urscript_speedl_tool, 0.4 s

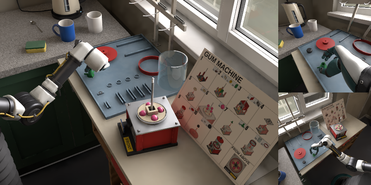R -217 913 1204, -51 81 30, 51 0 86, 31, tips 15 24 124, 24 70 125, 6 70 125, -10 40 66, -22 39 60. Base. Camera 969, 0 66 75, 100 0 0

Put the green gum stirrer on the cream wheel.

speedl(in_tool([-0.025, 0.002, 0.031, 0.00, 0.01, -0.02]), a=5)
rq_move(173)
set_thumb([0.000, 0.000, 0.000])
set_index([0.000, 0.000, 0.000])
set_middle([0.000, 0.000, 0.000])
set_ring([0.000, 0.000, 0.000])
set_little([0.000, 0.000, 0.000])
set_base([0.000, 0.000, 0.000])
